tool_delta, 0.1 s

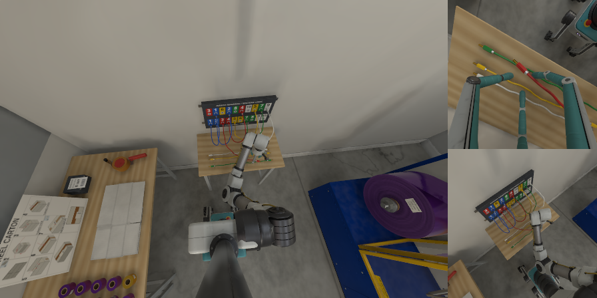R 233 1064 459, 5 99 9, -99 6 -9, 48, tips 0 -30 200, 27 15 200, -26 15 200. Base. Camera 1137, 0 89 45, 100 0 0

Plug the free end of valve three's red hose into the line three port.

R504501500513504505478t500512500i489494500m507496500 B500500500
